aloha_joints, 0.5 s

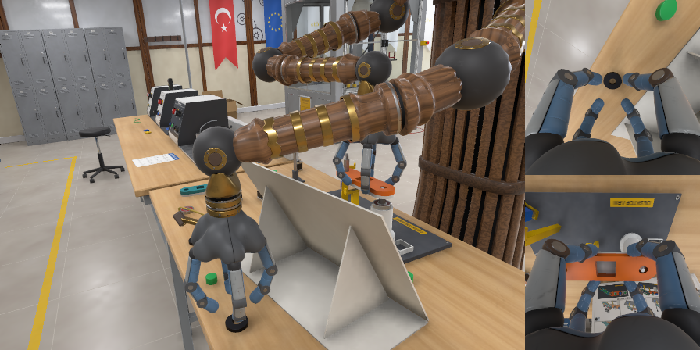R joints 15 73 -100 121 70 -91 61, 424 90 152, 0 -1 -100, 70 71 -1, 79, tips 0 -50 179, 49 -1 179, -1 49 178, -50 0 179. L joints 26 71 -88 49 74 -79 105, 866 258 60, 0 0 -100, -17 -99 0, 58, tips 0 39 179, 39 0 179, 0 -38 179, -39 0 179. Torso joints 409. Base. Camera 1018 793 491, -36 -87 -33, -91 40 -6
[0.452, 1.232, -1.541, 0.860, 1.288, -1.373, 1.832, 0.30, 0.000, 0.039, 0.179, 0.039, 0.000, 0.179, 0.000, -0.038, 0.179, -0.039, 0.000, 0.179, 0.268, 1.271, -1.746, 2.110, 1.223, -1.590, 1.072, 0.41, 0.000, -0.050, 0.179, 0.049, -0.001, 0.179, -0.001, 0.049, 0.178, -0.050, 0.000, 0.179, 0.409, 0.000, 0.000, 0.000]

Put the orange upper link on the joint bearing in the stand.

[0.452, 1.232, -1.541, 0.860, 1.288, -1.373, 1.832, 0.29, 0.000, 0.039, 0.179, 0.039, 0.000, 0.178, 0.000, -0.039, 0.179, -0.039, 0.000, 0.178, 0.267, 1.271, -1.746, 2.104, 1.224, -1.591, 1.067, 0.33, -0.001, -0.042, 0.177, 0.040, 0.004, 0.176, 0.005, 0.040, 0.175, -0.039, -0.006, 0.175, 0.409, 0.000, 0.000, 0.000]
